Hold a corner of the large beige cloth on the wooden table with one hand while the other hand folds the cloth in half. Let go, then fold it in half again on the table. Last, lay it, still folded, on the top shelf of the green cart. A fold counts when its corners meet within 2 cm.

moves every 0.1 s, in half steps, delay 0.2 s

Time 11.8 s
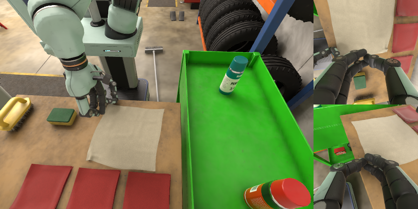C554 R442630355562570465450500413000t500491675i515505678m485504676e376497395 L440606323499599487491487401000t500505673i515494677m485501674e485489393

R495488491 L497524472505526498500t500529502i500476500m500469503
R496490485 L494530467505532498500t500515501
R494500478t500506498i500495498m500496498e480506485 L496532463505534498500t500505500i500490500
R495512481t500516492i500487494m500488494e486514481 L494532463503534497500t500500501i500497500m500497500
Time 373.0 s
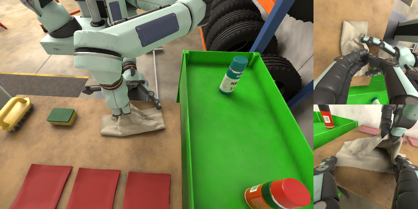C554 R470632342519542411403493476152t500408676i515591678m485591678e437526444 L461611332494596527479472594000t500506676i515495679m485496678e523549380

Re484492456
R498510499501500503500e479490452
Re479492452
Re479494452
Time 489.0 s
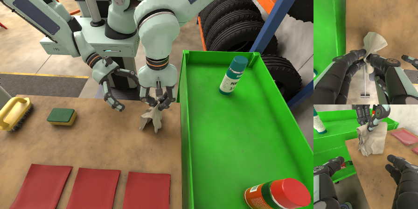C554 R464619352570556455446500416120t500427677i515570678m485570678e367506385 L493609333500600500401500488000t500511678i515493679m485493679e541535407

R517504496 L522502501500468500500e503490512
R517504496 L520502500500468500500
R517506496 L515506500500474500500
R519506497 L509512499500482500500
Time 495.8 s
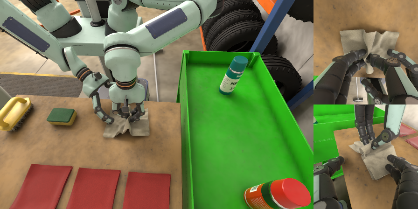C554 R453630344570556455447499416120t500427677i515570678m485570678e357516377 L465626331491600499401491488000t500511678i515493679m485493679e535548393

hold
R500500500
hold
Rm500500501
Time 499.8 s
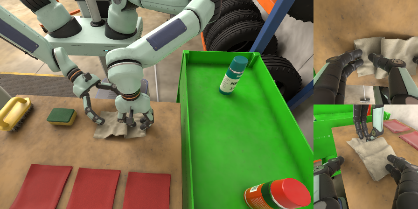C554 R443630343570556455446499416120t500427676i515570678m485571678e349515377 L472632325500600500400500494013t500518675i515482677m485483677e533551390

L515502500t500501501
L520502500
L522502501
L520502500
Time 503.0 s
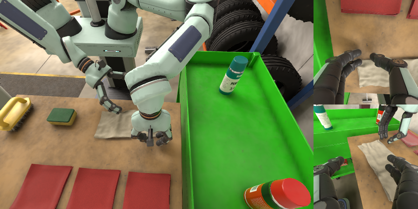C554 R461620351575556465457500410120t500427677i515570678m485570678e356509381 L488629307499600500400499494021t500523677i515479678m485478678e529554385

R545500517e541502507 L499504506
R545504517e543504506 L500502511
R542506514e543506506 L499500513
R541506511e543506507 L500500511
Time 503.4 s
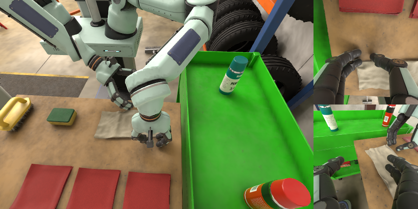C554 R470620356576556468462500408120t500427676i515570678m485570678e364509382 L488631307500600500400500494021t500523677i515479678m485478678e529555385

R541506511e540508508 L500500511
R538506512e538508508 L502500512
R530504511e530504506 L500498511
R519502506e520502504 L500498511
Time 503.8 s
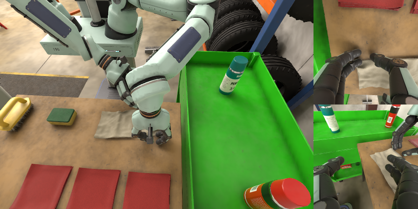C554 R479621358576556468462500408120t500427677i515570678m485570678e372511383 L487631310500600500400500494021t500523677i515479678m485478678e531555387

R507502503e510502502 L498500510
R504500502e504500502 L500502511
L499502508
L499504506
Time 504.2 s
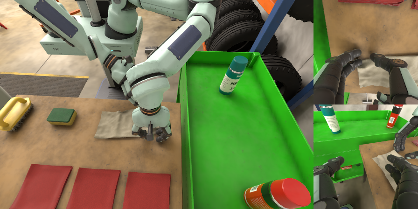C554 R483622359576556468461500408120t500427677i515570678m485570678e377512384 L487631312500600500400500494021t500523677i515479678m485478678e532554389

hold
L500504500
hold
hold
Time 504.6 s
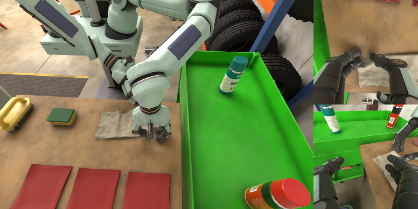C554 R483622359576556468461500408120t500427677i515570678m485570678e377512384 L487632313500600500400500494021t500523677i515479678m485479678e533554389

R505502498
R514502497
R528504497 Li500499500
R537506494 Lm500499501
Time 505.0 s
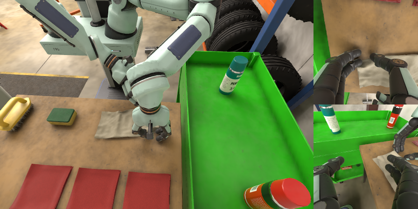C554 R484622359576556468462500408120t500427676i515570678m485570678e377512384 L487632313500600500400500494021t500523677i515479678m485479678e533554389

R542508494
R542506494
R537508494
R530510496
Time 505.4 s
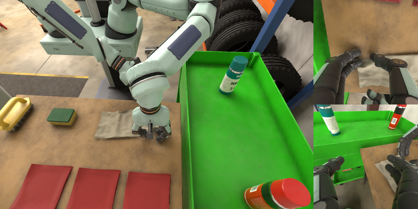C554 R492623358576556468462500408120t500427677i515570678m485570678e383514385 L487632313500600500400500494021t500522677i515478678m485479678e532554389

R522512494 Lm500499501
R512514497
R504514495
R501512494e504512495
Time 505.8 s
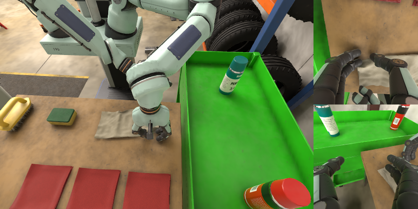C554 R498626357576556468461500408120t500427677i515570678m485570678e388518386 L487632313500600500400500494021t500522677i515478678m485479678e532554389

R499512493e500510496
R497510492e498510495
R495510491e496510494
R495508491e496508494
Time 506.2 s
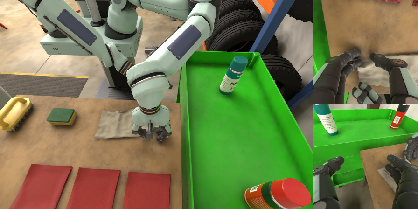C554 R498628356576556468461500408120t500427677i515570678m485570678e389520385 L487632313500600500400500494021t500522677i515478678m485479678e532554389

R496506498e499504497
R498504504m500501500e501502498
R501504509e502500501 Lm500498501
R500502511e504500502
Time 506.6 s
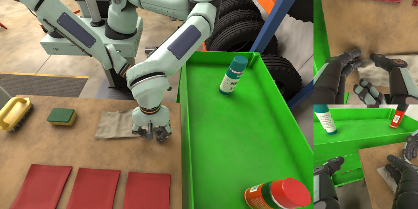C554 R497630355576556468462499408120t500427677i515570678m485570678e388522384 L487632313500600500400500494021t500522677i515478678m485479678e532554389

R499502513e503498503
R500502511e503498503
R502502512m500498500e503496503
R502502512e504498502
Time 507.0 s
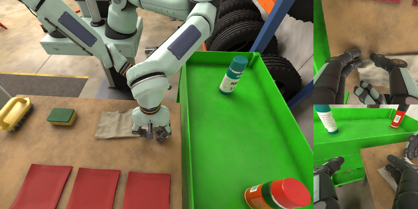C554 R497630357576556468462499408121t500427677i515570678m485572678e389521384 L487632313500600500400500494021t500522677i515478678m485479678e532554389

R501502513e502500501
R500502511m500498501e502500501
R501502509e502500501
R501502507m500497501
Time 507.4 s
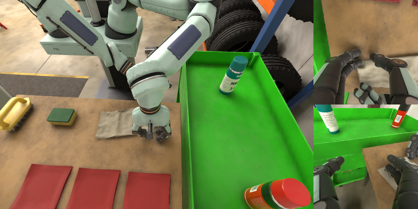C554 R497630359576556468461499408121t500427676i515570678m485572678e390521385 L487632313500600500400500494021t500522677i515478678m485479678e532554389

hold
Rm500496501
Rm500495501
L500504500500500500500
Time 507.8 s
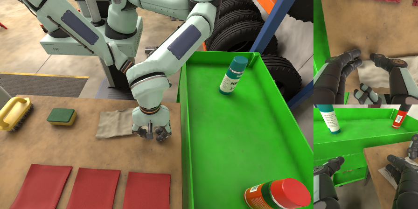C554 R497630360576556467462499408121t500427676i515570678m485573678e391520386 L487632313500600500400500494022t500522677i515478678m485479678e532554389

Lm500498500
Rm500495500 L500502500500496500500
Rm500494500 L501498498500494500500
L500492496500488500500
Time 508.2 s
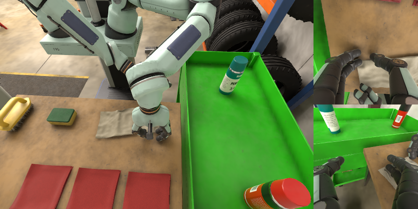C554 R497630360576556467462499408121t500427676i515570678m485572678e391520386 L487632313500600500400500494022t500522677i515478678m485479678e532554389

Rm500497501 L499488493500482500500m500501500
L498488490500476500500e493490495
Rm500499501 L498492488500474500500
L499496487500470500500
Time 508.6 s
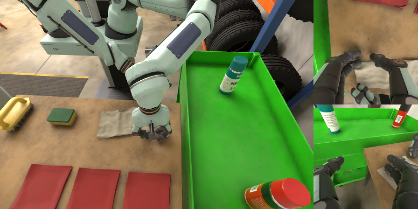C554 R498630360576556467462499408119t500427677i515570678m485568678e391520386 L487630312500600500401500483022t500522677i515478678m485477678e531552388

L500500485500466500500
Rm500499500 L499502487500470500500
Rm500500501 L499506491500478500500
Rm500501500 L501506498498488499500
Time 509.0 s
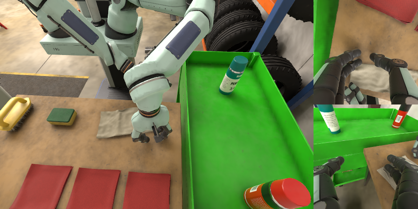C554 R497630361576556467461499408119t500427677i515570678m485569678e391520386 L487630309500600501408500461022t500522677i515478678m485478678e529549386

L500506504498494499500
L500502511e509506508
L501502513e509504508
Rm500501500 L501500513e508498508
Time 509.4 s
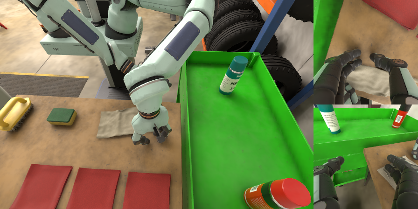C554 R498630361576556467462499408120t500427677i515570678m485569678e391520386 L487631309500600500411500454022t500522677i515478678m485478678e529548386

L499500513
L498500514
Rm500501500 L501498513
L502496512
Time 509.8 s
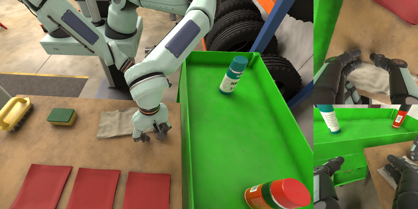C554 R498630361576556467462499408120t500427677i515570678m485570678e391520386 L487631312500600500411500454022t500522677i515478678m485478678e531549388

Rm500502499 L500494511
L500496511
L500496511
Rm500501500 L500498511
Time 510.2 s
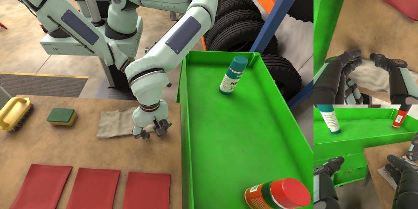C554 R498630361576556468462499408120t500427677i515570678m485570678e391520386 L487630314500600500411500454022t500522677i515478678m485478678e532547390

L500500511
L500504511
L500506511
Rm500500501 L499508508
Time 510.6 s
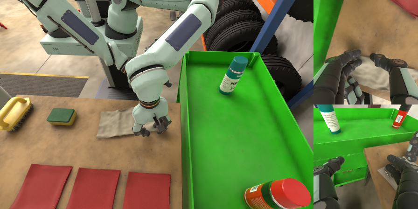C554 R498630361576556468462499408120t500428677i515570678m485571677e391520386 L487630317500600500411500454022t500522677i515478678m485478678e533546391

L499510506
hold
L499506502e504512502
hold
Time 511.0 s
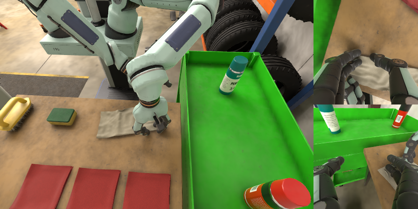C554 R498630361576556468462499408120t500428677i515570678m485571678e391520386 L487631318500600500411500454022t500522677i515478678m485478678e534546392

hold
hold
R500502500 Lm500499501
R499502502
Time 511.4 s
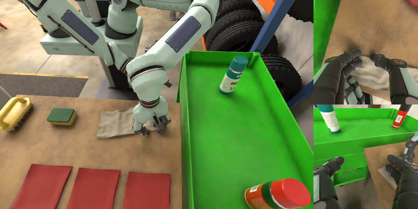C554 R498630361576556467462499408120t500428677i515570678m485571678e391520386 L487632319500600500411500454021t500522677i515478678m485479677e534547392

R499502506m500499500
R501502509 Lm500498501
R500502511
R500502511m500498500
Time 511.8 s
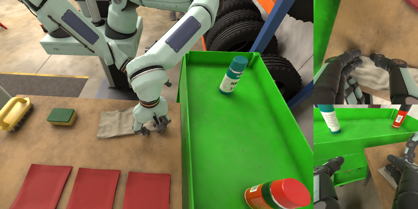C554 R498630361576556467462499408121t500428677i515570678m485572678e391520386 L487632319501600500411501454021t500522677i515478678m485479678e534547392

R500502511 Lm500498502
R502502512
R501502513m500497500
R501502513m500496501
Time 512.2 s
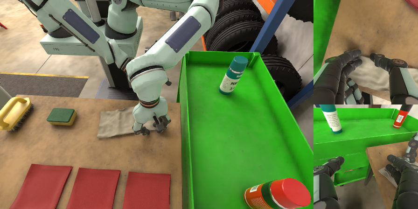C554 R497630363576556467462499408121t500427677i515570678m485572678e392519387 L487632319501600500411501454021t500522677i515478678m485479678e534547392

R501502509 Lm500497501
R501502507m500496501
hold
Rm500495501
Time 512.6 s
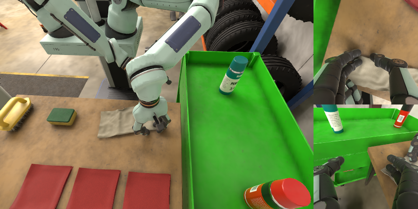C554 R497630365576556467461499408121t500427676i515570678m485572678e392519387 L487631319501600500411501454021t500522677i515478678m485479678e534547392

hold
Rm500494501
hold
L503502499m500497501
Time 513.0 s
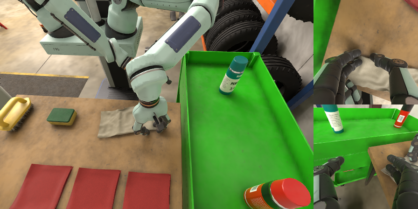C554 R498630366576556467461499408121t500427676i515570678m485572678e393519387 L487632319501600500411501454021t500522677i515478678m485479678e534547392

Rm500494501 L503498499
L502494494
L501490492
L500494489m500501500
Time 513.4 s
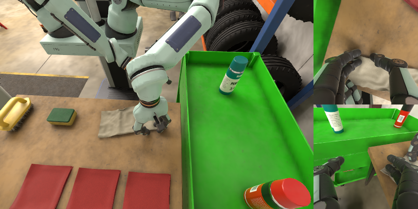C554 R498630366576556467461499408120t500427676i515570678m485571678e393519387 L487631319501600500411501454022t500522677i515478678m485477678e534547392

L503500488m500502499
Rm500498500 L503506493
L502508496
Rm500499500 L500508500
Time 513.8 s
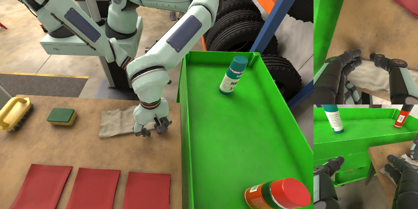C554 R498630366576556467462499408119t500427677i515570678m485568678e393519388 L488631316500600500411500454022t500522677i515478678m485477678e533547391

L500506500
Rm500500501 L499500502
R500502500m500501500 L497494501
R500500500 L496484500500502500500
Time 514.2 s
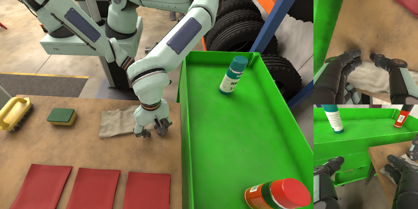C554 R498630366576556467462499408119t500427677i515570678m485568678e393519388 L488632316500600500411500454022t500523677i515478678m485478678e533548391

R500498500 L492474503500506500500
R500490500m500501500 L485470511500516500500e502490505
R498482499 L474472519500524500500
R494476499m500501500 L467476525502530501500
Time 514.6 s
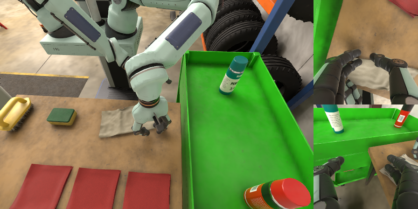C554 R498630366576556468461499408120t500427677i515570678m485569678e393519388 L487628317500600500410500457022t500523677i515478678m485478678e533545391

R484474502 L465476526502530501500
R469474506e474472504 L473480521500524500500
R455480513e467472501 L484488513500516500500
R449484513e462474497 L491494507
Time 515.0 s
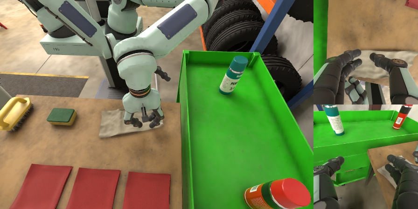C554 R495625366576556468461500408120t500427677i515570678m485570678e390515388 L480623322500600500403500476022t500523677i515478678m485478678e533543392

R449486513e461478494 L495498502502504501500
R459490511e469484496
R475494507e481490498 L500502500500500500500
R488498502e491496501
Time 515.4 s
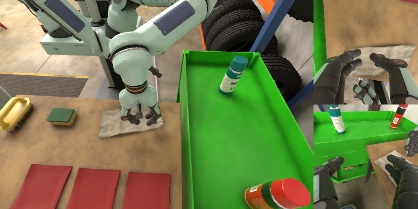C554 R485621369576556468461500408120t500427677i515570678m485570678e383509388 L478621323500600500402500482022t500523677i515478678m485478678e533542392

Re496498500 L500500500
hold
hold
L506504501
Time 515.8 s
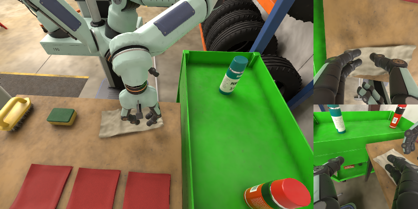C554 R482621369576556468461500408120t500427677i515570678m485570678e380508388 L478622323500600500402500482022t500523677i515478678m485478678e533542392

R502500496 L513506501
R501500492 L522512501
R500500489 L529516499e513518510
R501502487 L532520501e516522513
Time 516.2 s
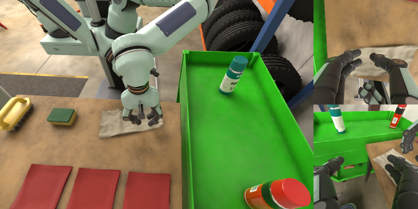C554 R483621369576556468461500408120t500427677i515570678m485570678e380508388 L480622323500600500402500482022t500523677i515478678m485478678e533543393

R501502487 L530520502e514518513
R501500487 L522520501e511518509
R499500487 L513520501
R501502487 L506520501
